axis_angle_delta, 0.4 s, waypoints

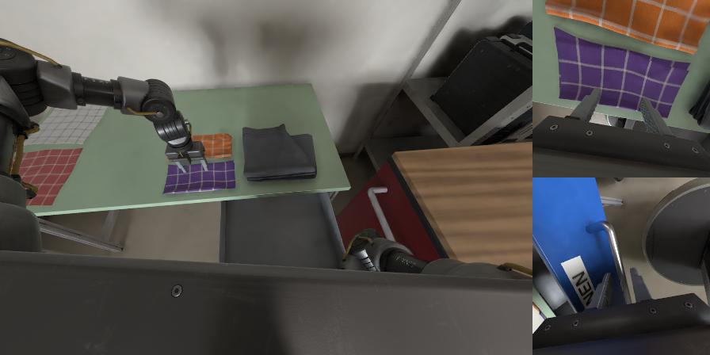R 108 -74 707, 55 8 -83, -82 -12 -56, 32. L 507 291 875, 0 0 -100, 14 -99 0, 70. Base. Head 3 58. Camera 119 4 1451, 53 3 -85, 5 -100 0

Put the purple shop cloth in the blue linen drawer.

right position: -1.2 -0.2 2.8; rotation: -0.08 1.00 -0.02 8.1
left position: 0.5 0.1 -5.8; rotation: -0.27 -0.89 0.35 0.2
base: 0.0 0.0 0.0
head: -0.2 0.0
